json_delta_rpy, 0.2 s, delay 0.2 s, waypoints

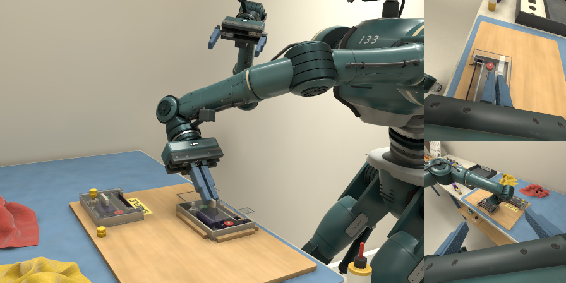R 399 -106 338, 46 75 -47, 88 -45 15, 110. L 538 223 64, -21 71 -67, 96 28 0, 5. Base. Camera 713 972 350, -23 -95 -23, -97 23 1

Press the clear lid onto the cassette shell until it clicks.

{"left": {"position": {"x": 0.1, "y": 0.6, "z": -5.4}, "rotation": {"roll": 0.0, "pitch": 0.0, "yaw": -0.1}, "grip": 0.00}, "base": {"forward": -0.3, "left": 0.0, "turn_left": 0.0}}
